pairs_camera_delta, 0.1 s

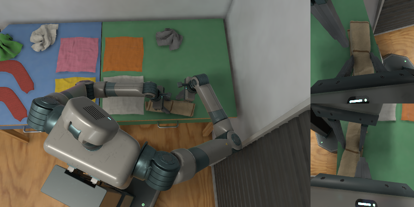R 136 -36 1593, -35 29 89, 8 -94 34, 0. L 76 17 1605, 40 34 85, -8 94 -34, 61. Base. Camera 2357, 1 -34 -94

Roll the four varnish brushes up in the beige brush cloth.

R: position x=-9 y=+8 z=+21 rotation rx=+0.2 ry=+0.0 rz=+0.1 grip=+2 | L: position x=+0 y=+3 z=-2 grip=+8 | base forward=+0 left=+0 turn_left=+0.0
